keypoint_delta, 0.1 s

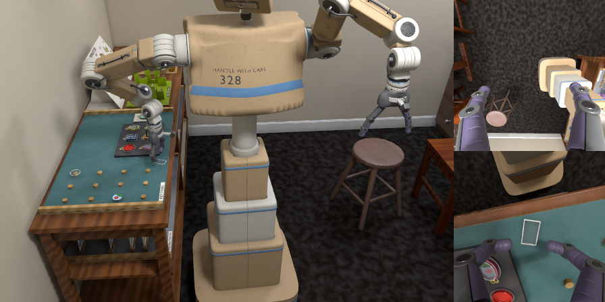R -308 1032 1417, 0 100 0, -19 0 -98, 49, tips 0 -33 131, 0 32 131. L 481 685 1063, 0 100 0, -99 0 -11, 126, tips 0 75 146, 0 -74 147. Base. Camera 1070, -1 58 82, 100 1 0

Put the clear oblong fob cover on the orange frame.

R505511497506500499494500502t500500500i500500500 L500500500500500500500500500 B500500500
